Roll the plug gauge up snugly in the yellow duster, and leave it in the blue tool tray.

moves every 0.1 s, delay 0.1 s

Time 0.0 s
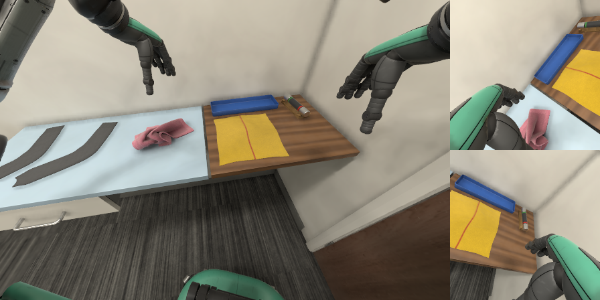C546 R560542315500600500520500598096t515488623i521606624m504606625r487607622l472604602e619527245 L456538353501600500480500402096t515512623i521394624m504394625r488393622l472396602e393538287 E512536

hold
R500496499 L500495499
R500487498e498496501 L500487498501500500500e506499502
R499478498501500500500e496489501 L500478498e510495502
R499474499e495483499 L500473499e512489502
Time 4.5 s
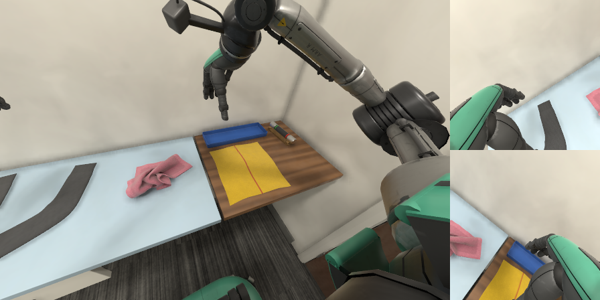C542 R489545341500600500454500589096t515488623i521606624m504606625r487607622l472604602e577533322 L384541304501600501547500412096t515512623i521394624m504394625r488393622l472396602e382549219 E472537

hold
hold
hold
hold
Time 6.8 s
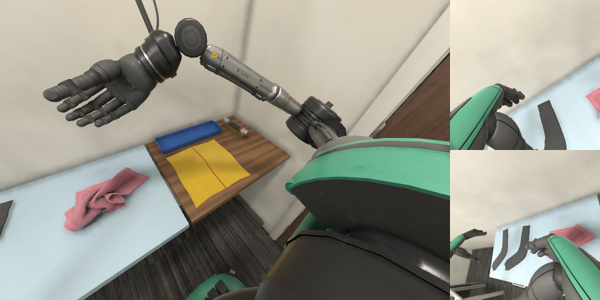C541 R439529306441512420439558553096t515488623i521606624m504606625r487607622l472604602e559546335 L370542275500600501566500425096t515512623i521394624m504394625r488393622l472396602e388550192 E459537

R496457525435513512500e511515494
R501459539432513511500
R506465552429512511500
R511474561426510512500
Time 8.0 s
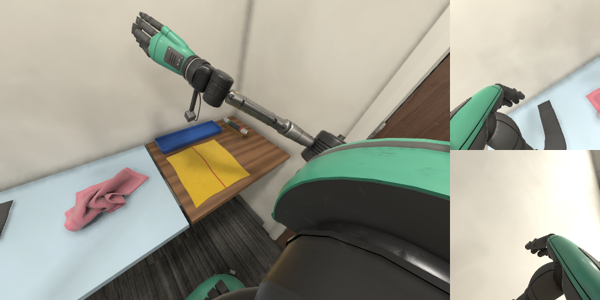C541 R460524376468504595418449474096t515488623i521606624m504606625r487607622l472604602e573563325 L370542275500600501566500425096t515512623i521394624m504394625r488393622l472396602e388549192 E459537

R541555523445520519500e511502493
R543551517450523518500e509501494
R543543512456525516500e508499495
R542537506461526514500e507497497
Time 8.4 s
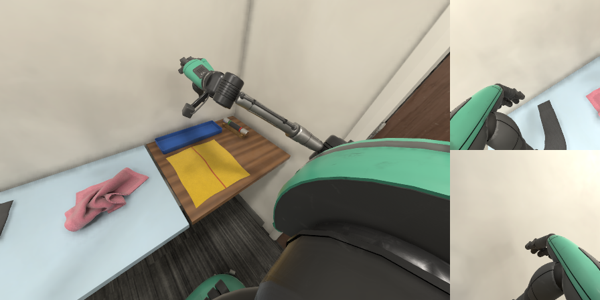C541 R478550385483567572440435546096t515488623i521606624m504606625r487607622l472604602e578564321 L370542275500600501566500425096t515512623i521394624m504394625r488393622l472396602e388550192 E459537

R541532500465526513500e507497497
R538527495469525511500e506498497
R534523492474523508500e505497498
R530519490478521506500e504498498
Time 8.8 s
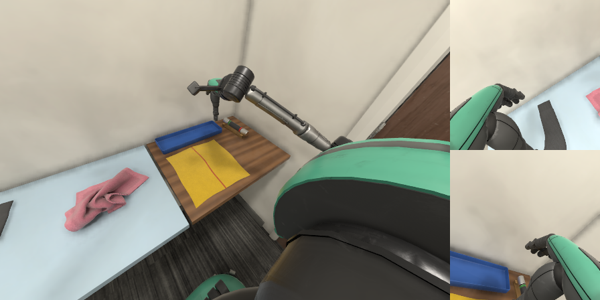C541 R495564383488592537476461589096t515488623i521606624m504606625r487607622l472604602e582563320 L370542275500600501566500425096t515512623i521394624m504394625r488393622l472396602e388550192 E459537

R526515489481519505500e503497499
R522511489484517503500e503496500
R519508490487514502500e502496500
R515506492490511501500e502497500
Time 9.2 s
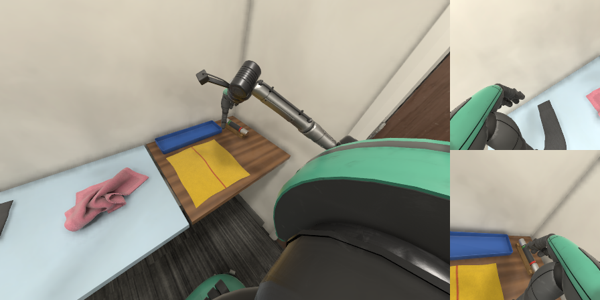C541 R505571378488598515504485599096t515488623i521606624m504606625r487607622l472604602e584562319 L370542275500600501566500425096t515512623i521394624m504394625r488393622l472396602e388549192 E459537

R510504494493507500500e501498500
R506502496496504500500e500499500
R503500498498502500500
R501500499
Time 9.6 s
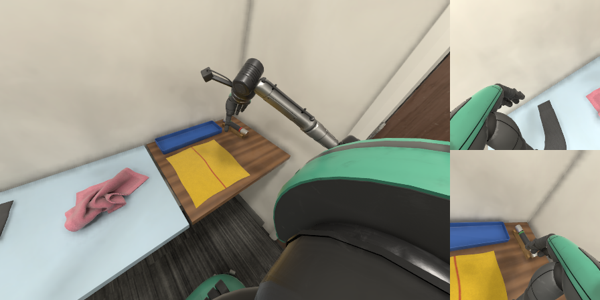C541 R509573375488599507514495599096t515488623i521606624m504606625r487607622l472604602e584561318 L370542275500600501566500425096t515512623i521394624m504394625r488393622l472396602e388549192 E459537

hold
R500500500500500500500
Rt500501500i500499500m500499500r500499500l500499500 Lt500499500i500501500m500501500r500501500l500501500
R501501504500501500500t500505501i500495501m500495500r500495500l500497502 L506503502500501500500t500494501i500506501m500507500r500507500l500505503
R502504508500503500500i500494501 L515508505500504500500t500489501i500511501m500512500r500512500l500508504
R504508514500504501500t500507501i500493501m500495500r500495500 L527515509500507500500t500485501i500514501m500512500r500512500
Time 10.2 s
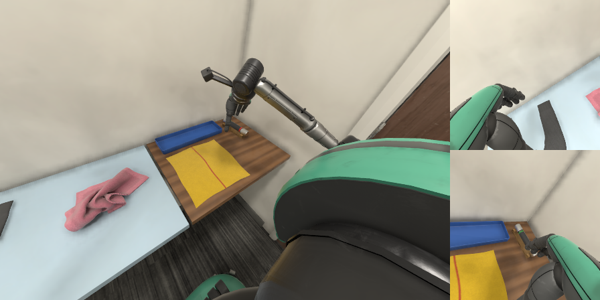C541 R510573376488599507515495599096t515490623i521603625m504605625r488605622l472603603e584561319 L371542275500600501565500424096t515510624i521397625m504396625r488396622l472397603e388550192 E459537

R506511519500506501500i500496500m500495500r500495500l500497501 L536519513500508500500t500487500i500512500m500512500r500512500l501507503
R508514524500508501500t500506501i500498500m500499500l500496502 L541522515500509500500t500488500i500511500m500512500r500512500l500507503
R508515528500509502500t499500500m500499500r500499500l501500500 L543523516500510500500t500487500i500511500m500512500r500512500l500511503
R508516529501509502500t500499500m500498500r500499500l501498501 L543524515500511500500t500489500i500511500m500512500r500512500l500514501
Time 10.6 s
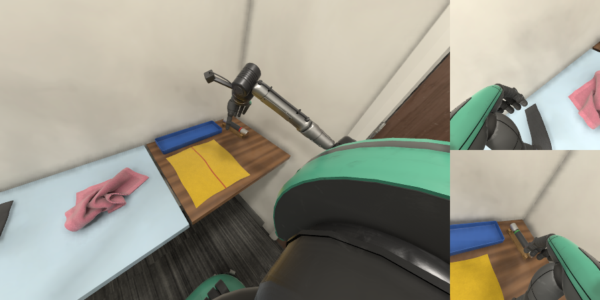C541 R512577383488599508523496597086t515497625i521597625m504599625r488598622l472599605e583563319 L385550280500600501556501417065t515493624i521413625m504412625r488412622l472407608e389555194 E459537

R508516529501509501500t500499500l500499501 L543524515499511499500i500503500m500501500r500505500l500508500
R508515529501509501500 L543524515499510499500t500502500i500501500m500501500r500501500l500503500
R508515529501509502500 L543524516500510500500t500499500i500502500m500503500r500502500l500501500
R508516529501509502500 L543524515500510500500t501488498i500509499m500506499l500503500
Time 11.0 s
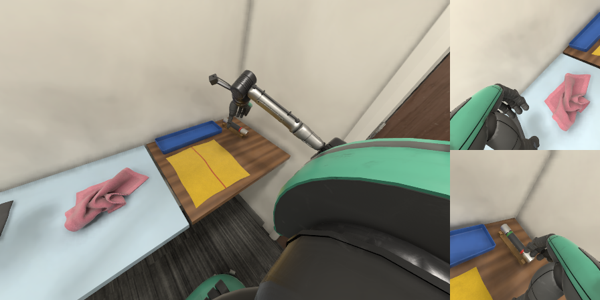C541 R515584396486599510536496593085t515497625i521597625m504597625r488597622l472598606e578565320 L404560287500600500543500410048t515484624i521421626m504420625r488421622l472419609e391561199 E459537

R508517529500509502500 L543524515500510500500t499500500i500501500m500501500r500501500l500499500
R508516529500509501500 L543523515501510499500t500501500i500499500m500501500r500501500l500501500
R508515529501509501500 L543524515500511499500i500498500
R508515529501510502500 L543524515500511500500
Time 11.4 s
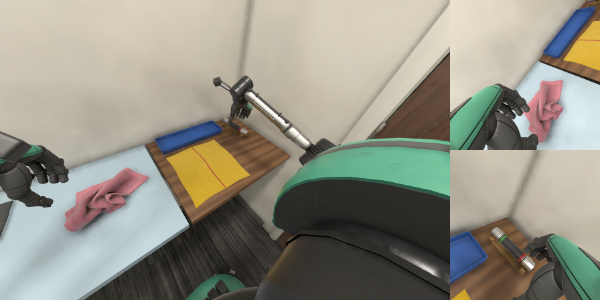C541 R519592409485598511548497587085t515497625i521597625m504597625r488597622l472597606e572568323 L422571294500600500529500404042t515481624i521425625m504423625r488423622l472420609e395567206 E459537

R508516529501510502500 L543524515500510500500l500501500
R508514527501508501500 L542523515500510500500
R507512523501507501500 L540522514500510500500e512508518
R505509518501506501500 L534518512500508499500
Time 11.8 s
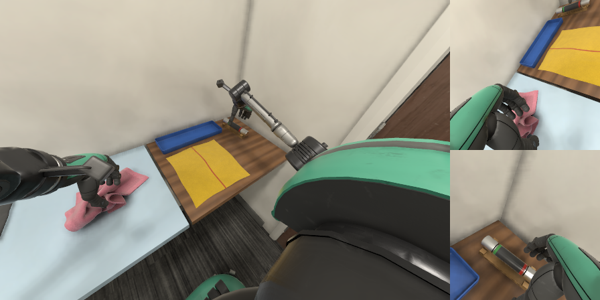C541 R523599421485598514560498580085t515497625i521597625m504597625r488597622l472597606e563569326 L441581301500600500513500401042t515482624i521425625m504425625r488424622l472422609e401572214 E459537

R503507513501505501500 L525513508501506499500
R502503507 L514508504
hold
R500499500 L501500500500500500500
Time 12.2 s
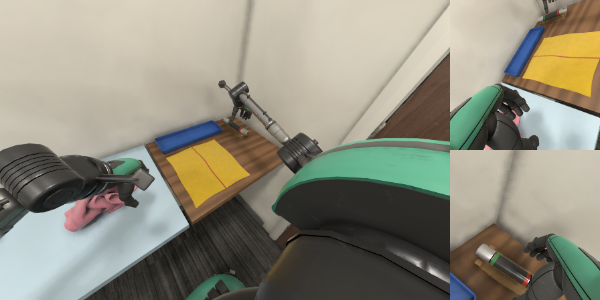C541 R524602427484598515565499576085t515497625i521597625m504597625r488597622l472597606e558568327 L452587304500600500504500400042t515482624i521425625m504425625r488424622l472422609e405575219 E459537

L500499500
Rt500499500i500499500m500499500r500499500l500498501
R500504504t500505500i500494500m500493500r500493500l500494503
R501511510t500510500i500488500m500488500r500488500l500489503
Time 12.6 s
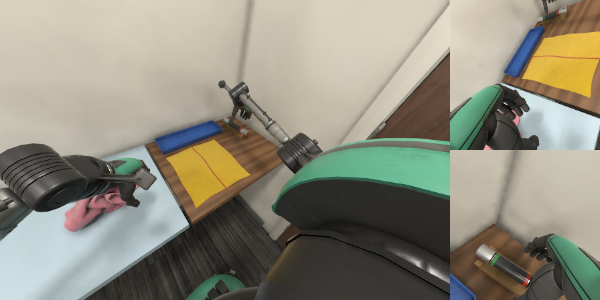C541 R524602428484598516565498576085t515496625i521596625m504596625r488597622l472595607e558568328 L452587305500600500504500400042t515482624i521425625m504425625r488424622l472422609e405575219 E459537

R501516515t500510500i500488500m500488500r500488500l500489502
R501519518500501500500t500509499i500489500m500488500r500488500l500489500
R501518514t500509500i500488500m500488500r500488500l500489500
R500517508t500510500i500488500m500488500r500488500l500489500
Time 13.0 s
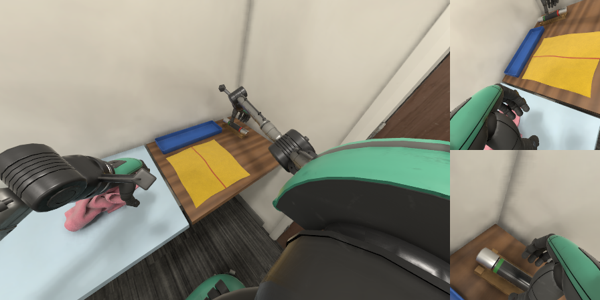C541 R525609434484598515566499575057t515509625i521581626m504581625r488581622l472580609e551567329 L452587305500600500504500400042t515482624i521425625m504425625r488424622l472422609e405575219 E459537

R501515504t500511500i500488500m500488500r500488500l500488500
R500512501t500510500i500488500m500488500r500488500l500490500
R500511500t500511500i500494500m500495500r500495500l500495500
R500511500t500511500i500495500m500495500r500496500l500498500
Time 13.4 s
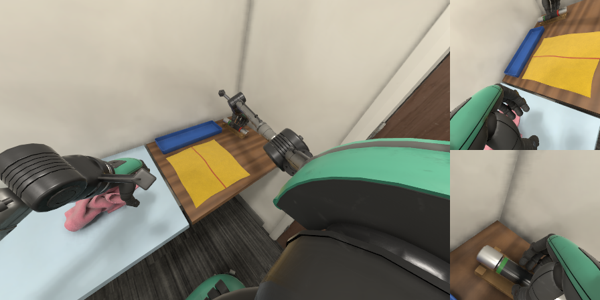C541 R525615436484598516566498575030t515521625i521566626m504566626r488566622l472566609e547567330 L452587305500600500504500400042t515482624i521425625m504425625r488424622l472422609e405575219 E459537

R500508500t501510498i500493498m500497499r500495500l500496500
Rt502527491i499484495m500492497
R500503500t504539484i499477491m500489495r500494498
Rt503536486i499479492m500491496r500494498
